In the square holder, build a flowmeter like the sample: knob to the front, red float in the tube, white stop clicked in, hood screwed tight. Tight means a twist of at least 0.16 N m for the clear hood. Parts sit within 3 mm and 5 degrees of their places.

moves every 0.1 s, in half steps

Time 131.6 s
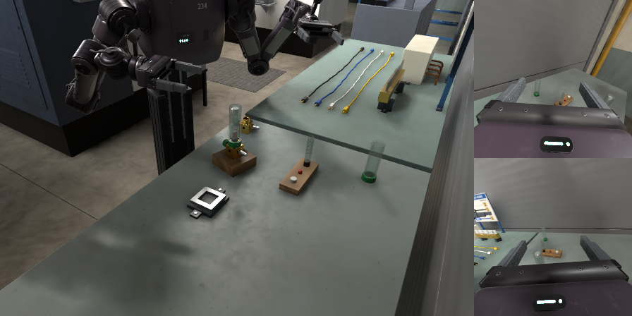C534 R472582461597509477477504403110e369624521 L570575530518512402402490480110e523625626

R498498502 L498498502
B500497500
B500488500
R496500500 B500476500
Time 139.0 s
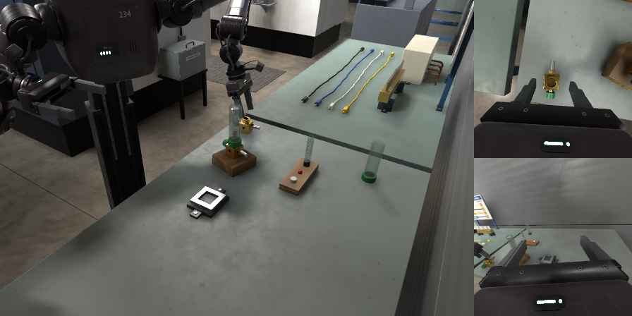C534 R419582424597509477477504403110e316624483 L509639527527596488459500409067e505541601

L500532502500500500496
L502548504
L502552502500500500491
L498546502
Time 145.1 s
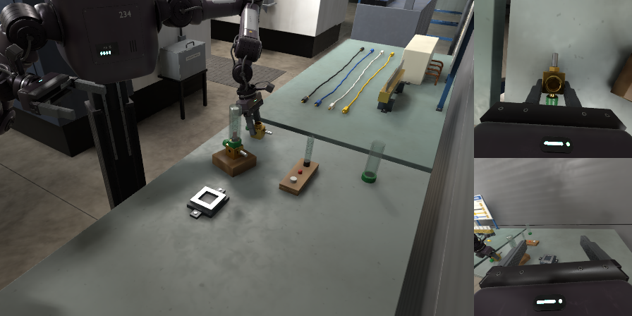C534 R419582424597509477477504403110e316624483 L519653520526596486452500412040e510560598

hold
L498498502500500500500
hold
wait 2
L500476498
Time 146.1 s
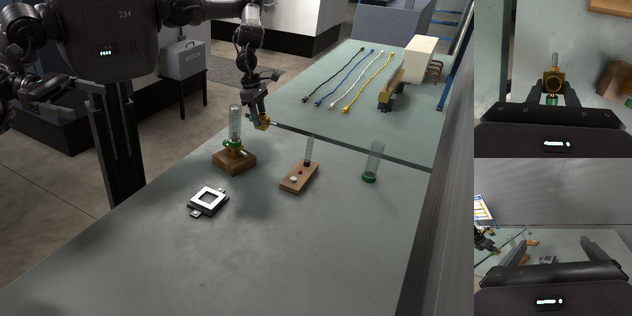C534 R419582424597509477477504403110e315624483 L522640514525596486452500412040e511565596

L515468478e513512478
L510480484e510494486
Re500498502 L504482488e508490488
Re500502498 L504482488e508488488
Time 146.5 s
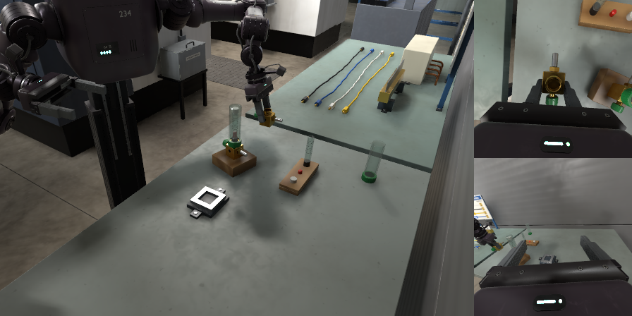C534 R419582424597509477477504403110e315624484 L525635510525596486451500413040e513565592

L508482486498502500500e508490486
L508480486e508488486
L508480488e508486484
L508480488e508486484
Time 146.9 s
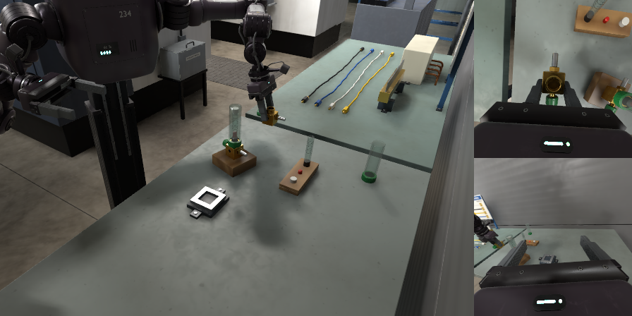C534 R419582424597509477477504403110e316624484 L527632507525596486450500413040e514562590

Re500502494 L506482488e506486484
Re498504492 L511476478500502498500e511482474
Re498502494 L523460461e515472458
L529450449500502498500e517466448
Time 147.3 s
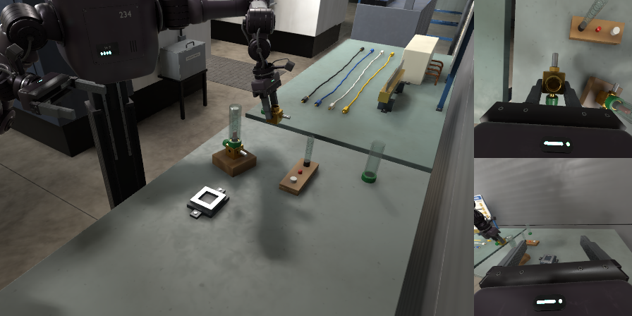C534 R419582424597509477477504403110e315624483 L531628502525596486449500414040e517558584

L528448435498504498500e516458436
L522448419e514448420
L513450404498502498500e509436404
L497462398500502498500e499430396
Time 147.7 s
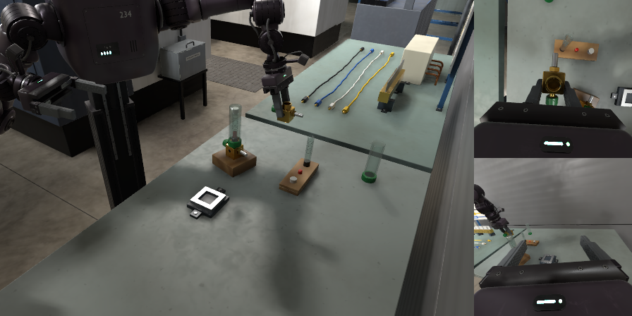C534 R419582424597509477477504403110e315624484 L537618484525596485448500415040e519546567

L481476397e489438394
L467486399e481450393
L457496401e477468395
L450502405e475490397
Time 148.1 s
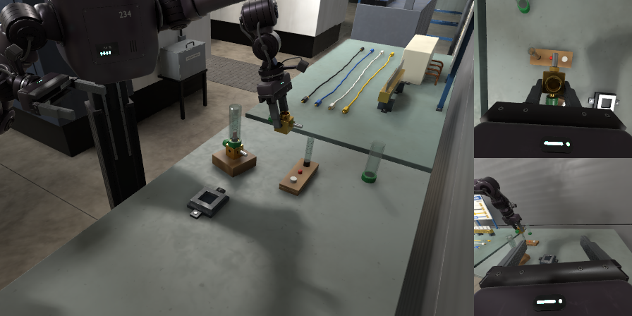C534 R419582424597509477477504403110e315624484 L532615464525596485447501415040e516535544

L444510409e471502401
L440512410e463504403
L436516416e458508409
L428522424e454510415
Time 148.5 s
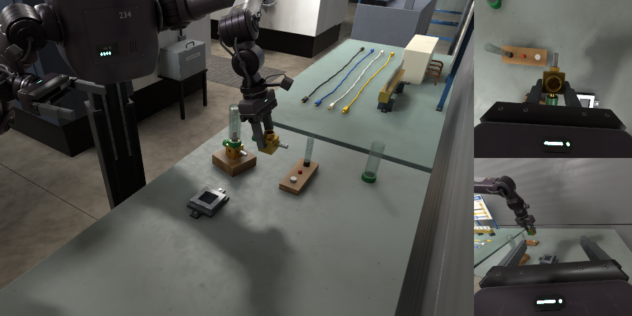C534 R419583424597509477477505403110e315624484 L518619441525596485447501415040e508536523

L420528438e452510423
L413534454e456516435
L409540470e461522447
L406544486e467526455
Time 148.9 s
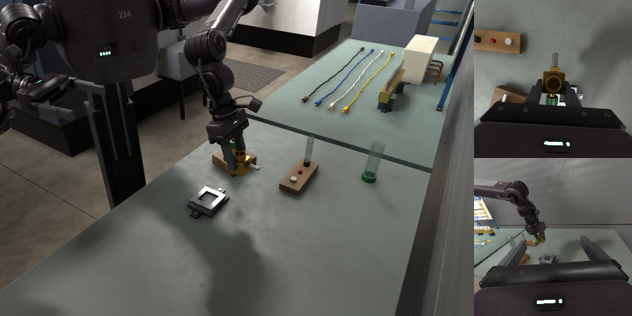C534 R418583424597509477477505403110e315624484 L499628429526596485447501415040e498540508

L410548494e469526461
L418552498
L440552500
L466544501
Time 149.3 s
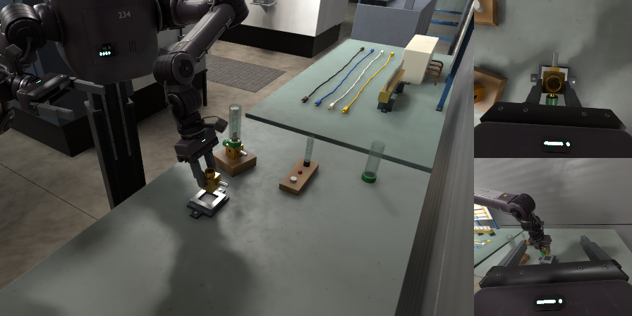C534 R418583424597509477477505403110e315624484 L481640427526595485447501415040e492546500

L486526504
L496506504
L500496504
hold
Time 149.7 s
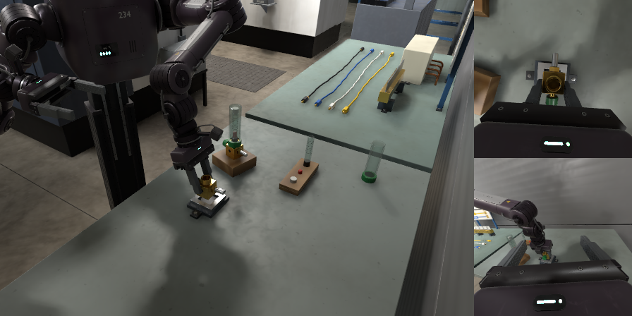C534 R418582424597509477477505403110e315624484 L480644427525596485447501415040e491548499

hold
hold
hold
L502496504
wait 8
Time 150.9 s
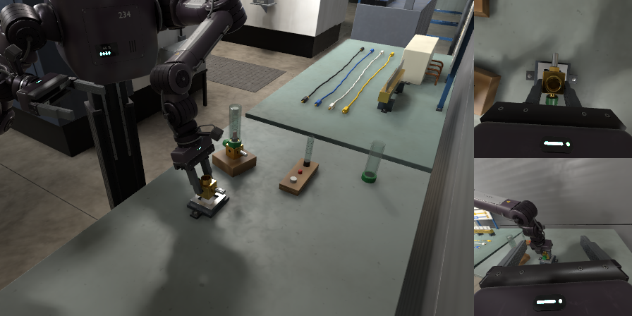C534 R418583424597509477477505403110e315624484 L480644427525596485447501415040e491548499

L504498504498500506500
L506502504496500512500
L506504504496500514500
L502504504496500512500
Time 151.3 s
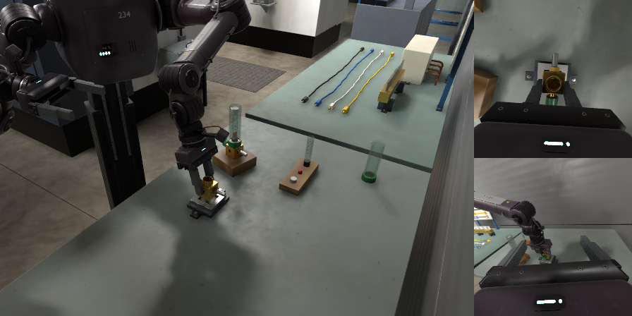C534 R418583424597509477477505403110e315624484 L481646427518597483447495415040e495550502

L500504504
L500504504500500502500
L502502504
L506500504500500498500
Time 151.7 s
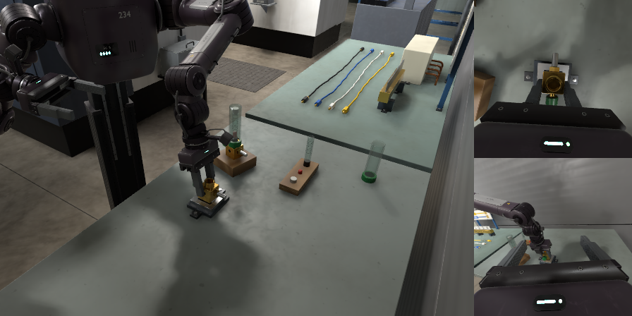C534 R418583424597509477477505403110e315624484 L481647428515597483448493415040e496551503

L504502504500500490500
L500506504502500482500
L498508502504500486500
L498506502502498494500
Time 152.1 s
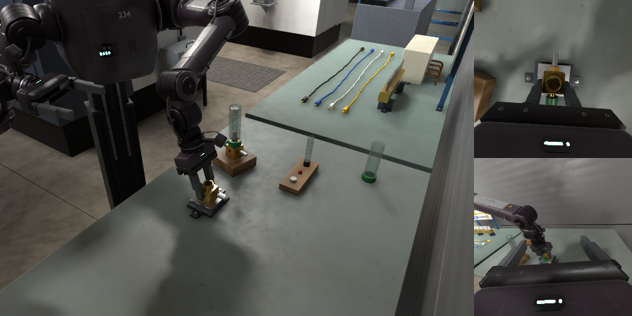C534 R418583424597509477477505403110e315624484 L481649427524596485447500415040e492552499

L500502504
hold
hold
hold
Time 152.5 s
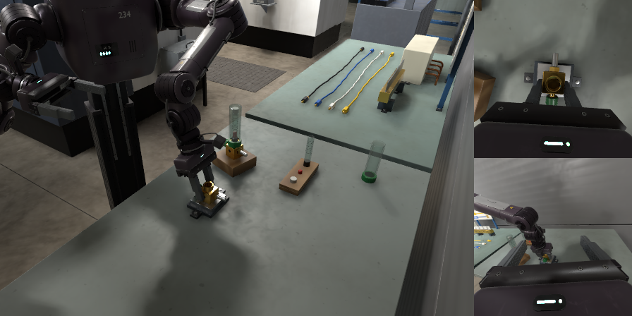C534 R418582424597509477477505403110e315624484 L481650428525596484448500415040e492552499

L500498502500500500514
hold
hold
hold
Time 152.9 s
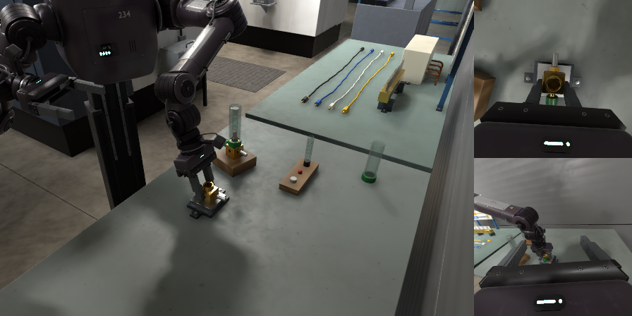C534 R418582424597509477477505403110e315624484 L481650428525596485448500415040e492552499

hold
L500500504
hold
hold
hold
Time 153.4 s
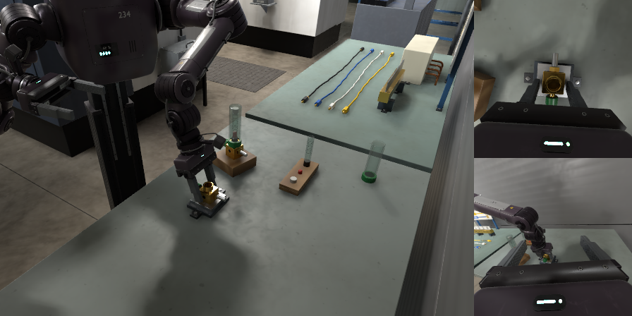C534 R418583424597509477477505403110e315624484 L481650427525596485448500415054e492552499

L500478504
L502454504500502498500
L504426504
L508408506498504500500e506446518
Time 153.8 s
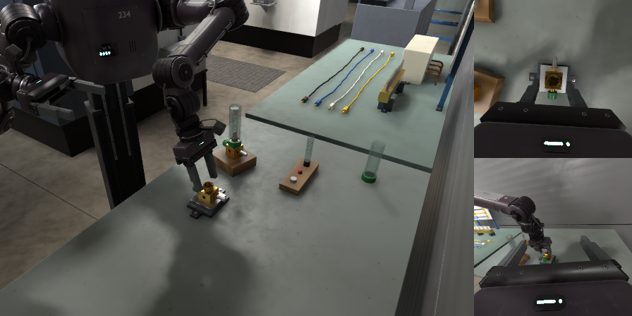C534 R418583424597509477477505403110e315624484 L481638428525595484446500416054e493547501

L522404515498504500500e507430528
L535408523500504498500e509430536
L553422531500504498500e521446547
L571440538498504498497
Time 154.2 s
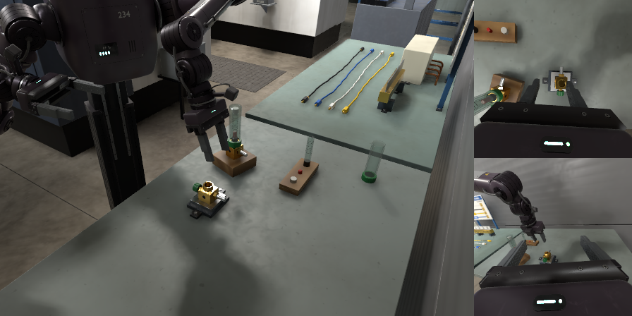C534 R418583424597509477477505403110e315624484 L491620433526595482444500417054e496532510

L583462544498504498500
L589478548500504498500
L591490548500504498500
L589498550498504498500
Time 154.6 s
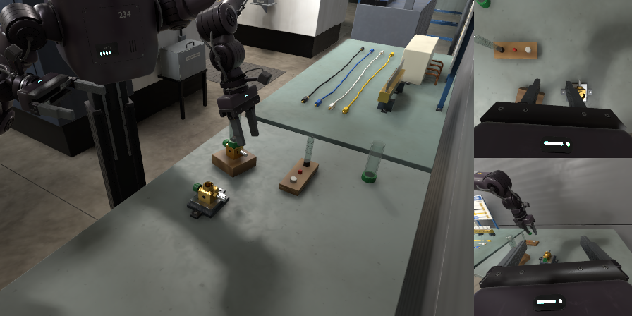C534 R418582424597509477477505403110e315624484 L511616443527594480441500419051e506530524

L589502550498504498500
L589500548498502498497e525504557
L591502550500502498500
L589502550498504498500
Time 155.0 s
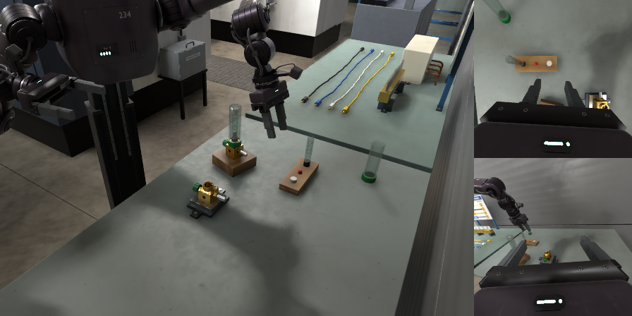C534 R418582424597509477477505403110e315624484 L531616453527594479439500421048e512531538

L589504548498504498500
L589504548498504496500e521528547
L581508546
L571514540500502498500
